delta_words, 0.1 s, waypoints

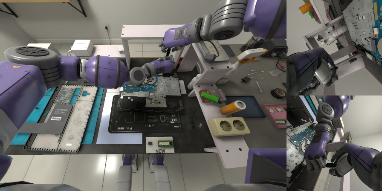R 121 295 390, 9 81 58, -99 1 14, 21, tips 15 29 125, 23 65 126, 7 64 125, -10 40 66. L 125 358 402, 29 15 95, -96 5 28, 0, tips 17 -36 106, 19 -54 109, 7 -44 67, -10 -42 59. Base. Head 0 63. Camera 499, 0 89 46, 100 0 0

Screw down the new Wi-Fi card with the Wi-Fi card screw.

R right 2 away 2 ccw 5 close 1t500500500i500499499m500500500r500500500 L down 1 away 1 tipaway 0 open 1t504481488i505519485m500500501r500500500 B500500500 E500499
